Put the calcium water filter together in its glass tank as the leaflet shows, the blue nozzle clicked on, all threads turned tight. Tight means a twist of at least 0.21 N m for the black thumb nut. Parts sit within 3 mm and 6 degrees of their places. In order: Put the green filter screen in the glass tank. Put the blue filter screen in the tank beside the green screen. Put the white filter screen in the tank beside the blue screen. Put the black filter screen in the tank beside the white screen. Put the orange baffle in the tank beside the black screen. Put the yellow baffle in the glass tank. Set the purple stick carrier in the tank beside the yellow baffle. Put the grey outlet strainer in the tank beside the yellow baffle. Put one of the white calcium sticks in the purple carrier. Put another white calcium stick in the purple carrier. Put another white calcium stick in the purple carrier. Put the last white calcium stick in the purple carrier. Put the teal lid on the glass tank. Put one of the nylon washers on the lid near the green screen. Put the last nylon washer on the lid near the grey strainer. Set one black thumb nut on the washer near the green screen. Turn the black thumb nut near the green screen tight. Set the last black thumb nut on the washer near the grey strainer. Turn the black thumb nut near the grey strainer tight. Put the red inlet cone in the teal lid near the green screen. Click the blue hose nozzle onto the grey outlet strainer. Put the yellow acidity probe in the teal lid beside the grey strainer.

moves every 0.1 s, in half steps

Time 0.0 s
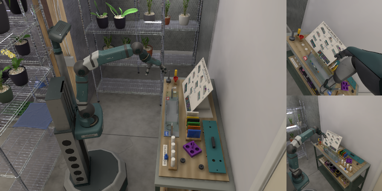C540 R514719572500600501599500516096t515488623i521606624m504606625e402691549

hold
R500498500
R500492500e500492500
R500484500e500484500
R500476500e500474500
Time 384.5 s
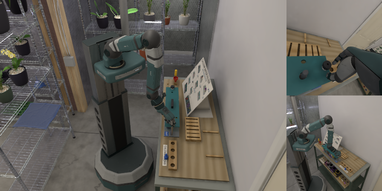C540 R536775512513599507565497424020t515523624i515571625m506543574e507637528

R532500515500492502500
R533498529500488500500
R535500529500490500500
R509500534500492500500t505505500
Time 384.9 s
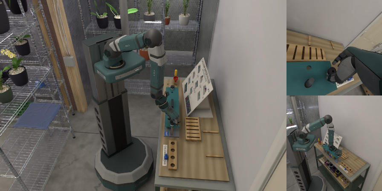C540 R544775515511599508570498428024t513518624i515571625m506543574e510636532

R479500538
R464500515500502498500t501502500
R466500485500508498500
R465500471500512500500t499499500
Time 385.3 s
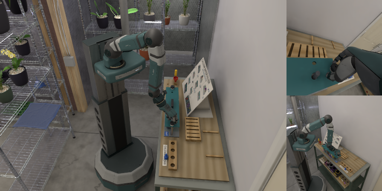C540 R539775518512599507569497428021t516523624i516575626m506543574e510636532

R463502471502512502500
R487500464500510500500i499493499
R521500460500504500500
R534500483500498500500i500499500
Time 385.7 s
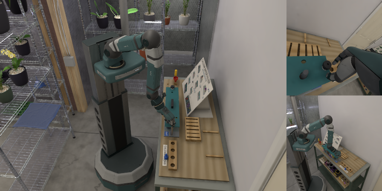C540 R536775512513599507564497424020t515522624i515571625m506543574e507637528

R532500515500492500500
R531498529500488500500
R535498531500488500500t503503500
R511500534500492500500t504505500
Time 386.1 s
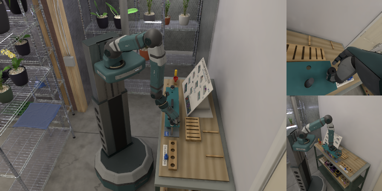C540 R544775515512599508570498428024t513519625i515571625m506543574e510637532

R479500538t504506500
R462500515500502500500t501501500
R466500485500508500500
R465502471500512500500t499499500
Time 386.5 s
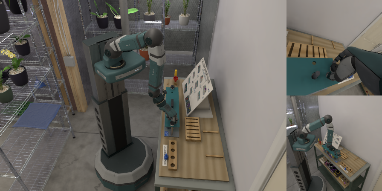C540 R539775518512599508569497428021t516523625i516576626m506543574e510636532

R463502469500512500500i499495499
R487500464500508500500i499493499
R521498460500504500500
R534500485500498500500i500499500
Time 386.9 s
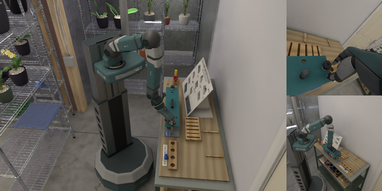C540 R536775512513599507565497424020t515523625i515571625m506543574e507637528

R532502515500492500500
R531500529500490500500i500501500
R535498529500490500500
R511500534500492500500t504504499
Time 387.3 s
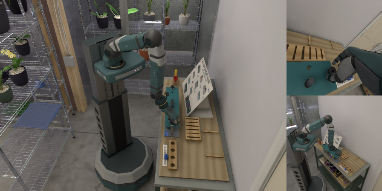C540 R544775515512599508569498428024t513519625i515571625m506543574e511637532

R479500540t504505499
R464500515500502500500t501502500
R466498483500508500500
R465500471500512500500t499499500
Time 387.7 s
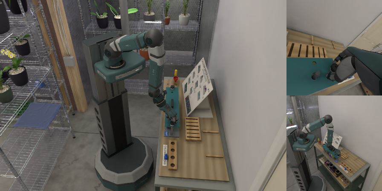C540 R539775518512599508569497428021t516523624i516575626m506543574e510636532

R461502471500512500500i499495500
R487502464500510500500i499493500
R521500460
R536500483500498502500i501499499
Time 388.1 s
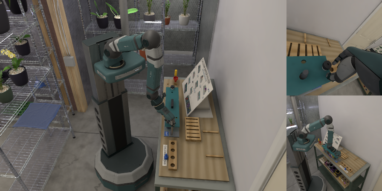C540 R537775511513599507564497423020t515522624i515571626m506543574e508637528

R532500515500492502500
R531498529500488500500i500501500
R533498531500488500500
R511500536500492500500t506504500
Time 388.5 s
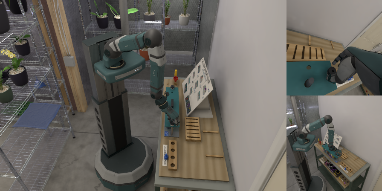C540 R543775514512599508569498428024t511518624i515571625m506543574e511637532

R479500538t504505500
R462500515500502498500t501502500
R468500485500508498500t499500500
R482502480
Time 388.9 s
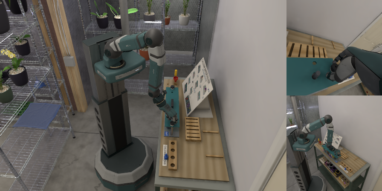C540 R539775518513599507569497428021t516523624i516575626m506543574e511637532

Ri499495499
R490500496i499494499
hold
R492500498500502502500i500492498
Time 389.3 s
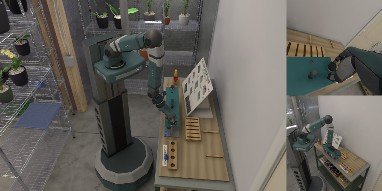C540 R538775516512599507568497427022t515522624i515576626m506543574e510637531

R480500492502506500500i500491498
R468500483500510500500i501490498
R491500470
R523500462i501492499
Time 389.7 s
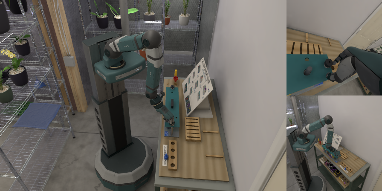C540 R535775513513599507565497424018t515522624i515568624m506543574e508637528

R536500483500498502500i500501501
R532502515500492500500i500504501
R531500529500490500500i500505501
R533498529500490500500
